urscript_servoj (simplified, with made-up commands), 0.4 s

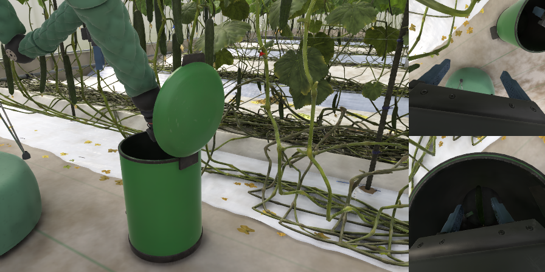R joints 66 32 -124 82 37 -33 76, 745 -191 304, 36 9 -93, 26 -97 0, 61. L joints 13 17 -39 119 24 -115 48, 540 46 555, 0 0 -100, 0 -100 0, 110. Torso joints 537. Camera 623 -1046 698, 23 90 -37, 97 -25 -1
right: servoj([1.1533, 0.5531, -2.1574, 1.4282, 0.6494, -0.5837, 1.3284])
right: rq_move(114)
left: servoj([0.2200, 0.3042, -0.6802, 2.0687, 0.4108, -2.0141, 0.8366])
left: rq_move(0)
set_torso([0.537])

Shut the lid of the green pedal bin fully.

right: servoj([1.2618, 0.6510, -2.1706, 1.6644, 0.6951, -0.6345, 1.1265])
right: rq_move(125)
